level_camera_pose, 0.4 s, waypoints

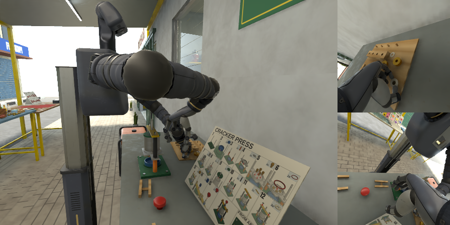R 35 215 625, 0 100 0, -90 0 43, 50, tips 15 14 125, 24 79 125, 6 79 126, -10 40 66, -21 39 59. L 116 459 1010, 0 100 0, -52 0 -85, 11, tips 18 -28 107, 18 -63 108, 7 -44 65, -10 -40 58, -22 -41 53. Base. Camera 466, 0 17 98, 100 -1 0
R509554406500600500410500543050t500500500i500500500m500500500r500500500l500500500 L529615503500600500448500415011t500500500i500500500m500500500r500500500l500500500 B500500500

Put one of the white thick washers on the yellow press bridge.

L529611502500600500448500415000t500498498i501504498m500500499r500499499
